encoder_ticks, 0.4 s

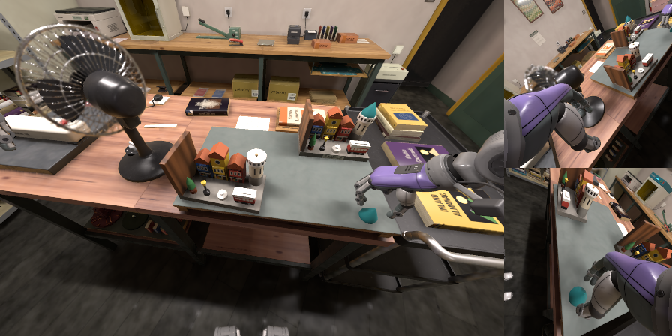R joints 105 94 -94 130 88 -57 -8, 342 -305 95, -13 -13 -98, 72 67 -18, 46, tips 15 16 124, 23 78 126, 7 77 125, -10 40 66. L joints 116 106 -69 112 112 -81 -19, 329 430 285, 0 0 -100, -88 48 0, 51, tips 15 -14 124, 24 -79 126, 6 -80 125, -10 -40 66. Torso joints 478. Base. Head 0 49. Camera 141 0 465, 66 0 -75, 0 -100 0
3241,3118,982,3524,3052,1403,1951,46,15,16,124,23,78,126,7,77,125,-10,40,66,3368,3257,1267,3327,3319,1130,1831,51,15,-14,124,24,-79,126,6,-80,125,-10,-40,66,478,0,0,2048,2047,2601

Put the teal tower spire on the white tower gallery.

3203,3106,955,3513,3011,1455,1955,45,15,18,124,23,76,126,7,76,125,-10,40,65,3368,3257,1267,3327,3319,1130,1831,51,15,-14,124,24,-80,126,6,-80,125,-10,-40,65,478,0,0,2048,2046,2601
